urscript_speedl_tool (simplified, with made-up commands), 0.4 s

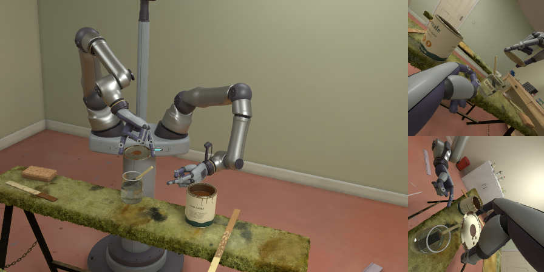R -186 597 1292, 1 91 -40, 99 -7 -13, 57, tips 16 -3 137, 28 110 139, 5 32 79, -11 28 71. L -68 745 1406, -98 20 -4, -4 -3 100, 0, tips 36 -86 104, 29 -124 133, 5 -28 83, -11 -24 77. Camera 805, 3 37 93, 100 -9 0

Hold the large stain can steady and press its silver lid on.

right: speedl(in_tool([-0.030, 0.209, 0.039, -0.02, -0.13, -0.04]), a=5)
right: rq_move(152)
right: set_thumb([0.000, 0.000, 0.000])
right: set_index([0.000, 0.000, 0.000])
right: set_middle([0.000, 0.000, 0.000])
right: set_ring([0.000, 0.000, 0.000])
left: speedl(in_tool([-0.008, -0.091, -0.211, 0.22, -0.13, -0.03]), a=5)
left: rq_move(255)
left: set_thumb([0.000, 0.000, 0.000])
left: set_index([0.000, 0.000, 0.000])
left: set_middle([0.000, 0.000, 0.000])
left: set_ring([0.000, 0.000, 0.000])
